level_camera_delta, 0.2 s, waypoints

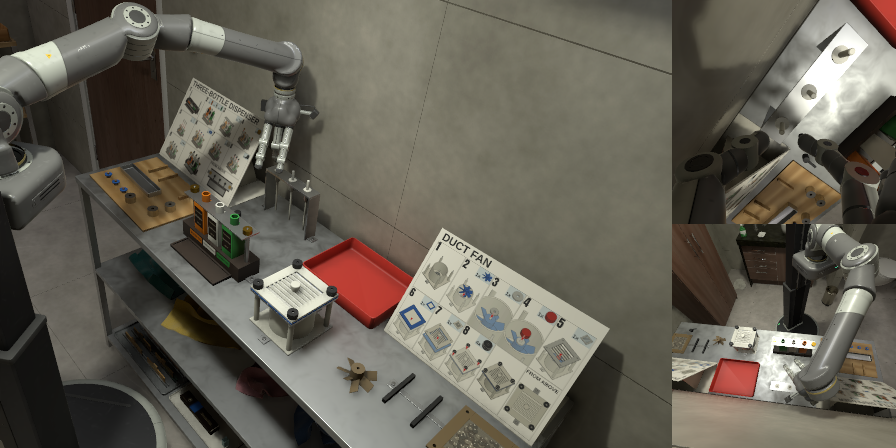R -73 752 1417, 0 100 0, -17 0 -99, 33, tips 0 -29 176, 30 124 157, 0 27 178, -30 125 157. Base. Camera 978, 7 57 82, 99 -13 0

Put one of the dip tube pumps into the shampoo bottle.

R500521502500500500491t500503500i500501500m500496500r500500499 B500500500
